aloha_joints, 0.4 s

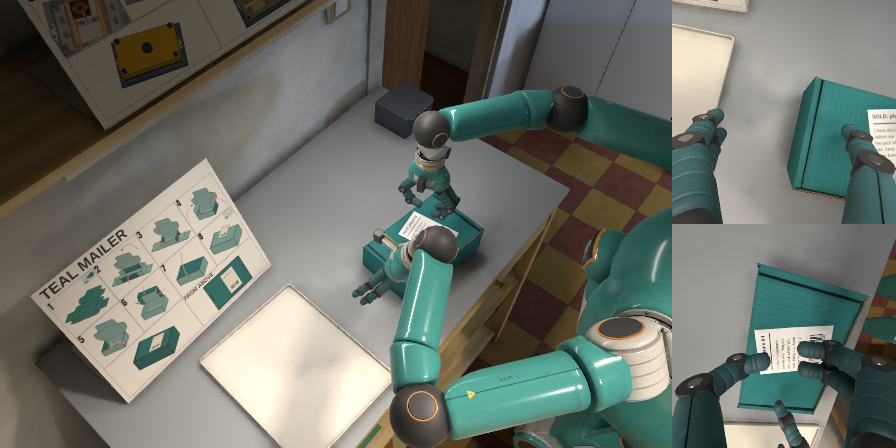R joints 104 19 -65 61 89 -99 -126, 516 54 964, -8 -1 -100, -98 -16 8, 26, tips 0 -22 130, 12 21 130, -12 21 130. L joints 68 74 -49 125 -120 80 -19, 503 236 942, 49 -3 -87, 6 -100 6, 126, tips 0 74 145, 12 -73 147, -12 -73 147. Torso joints 456. Base. Camera 128 810 2008, 40 -46 -80, -76 -64 -1
[1.188, 1.283, -0.860, 2.177, -2.089, 1.392, -0.330, 1.00, 0.000, 0.074, 0.145, 0.012, -0.073, 0.147, -0.012, -0.073, 0.147, 1.810, 0.329, -1.141, 1.060, 1.552, -1.730, -2.195, 0.21, 0.000, -0.022, 0.130, 0.012, 0.021, 0.130, -0.012, 0.021, 0.130, 0.456, 0.000, 0.000, 0.000]

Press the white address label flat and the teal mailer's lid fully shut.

[1.224, 1.210, -0.880, 2.201, -2.119, 1.461, -0.264, 1.00, 0.000, 0.074, 0.145, 0.012, -0.073, 0.146, -0.012, -0.073, 0.147, 1.809, 0.333, -1.140, 1.065, 1.552, -1.730, -2.193, 0.21, 0.000, -0.022, 0.129, 0.012, 0.020, 0.130, -0.012, 0.021, 0.130, 0.456, 0.006, 0.023, 0.000]
